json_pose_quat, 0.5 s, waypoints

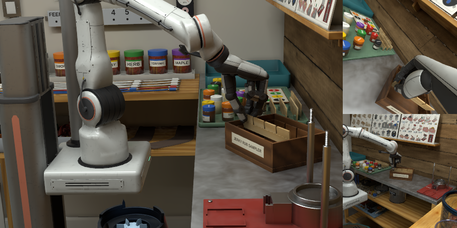R 497 -121 96, 11 1 -99, 85 52 10, 0, tips 22 57 176, 34 76 178, 8 75 177, -14 61 79, -31 59 72. Base. Camera 410 -1591 509, -8 96 -26, 100 7 -4
{"arm": {"position": [0.497, -0.121, 0.096], "rotation": [0.048, 0.488, 0.871, 0.031], "gripper": 0.000, "thumb": [0.022, 0.057, 0.176], "index": [0.034, 0.076, 0.178], "middle": [0.008, 0.075, 0.177], "ring": [-0.014, 0.061, 0.079], "little": [-0.031, 0.059, 0.072]}, "base": [0.000, 0.000, 0.000]}

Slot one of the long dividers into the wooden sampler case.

{"arm": {"position": [0.500, -0.118, 0.095], "rotation": [0.018, 0.488, 0.872, -0.025], "thumb": [0.027, 0.090, 0.162], "index": [0.029, 0.058, 0.170], "middle": [0.008, 0.063, 0.171], "ring": [-0.015, 0.060, 0.079], "little": [-0.030, 0.058, 0.073]}}
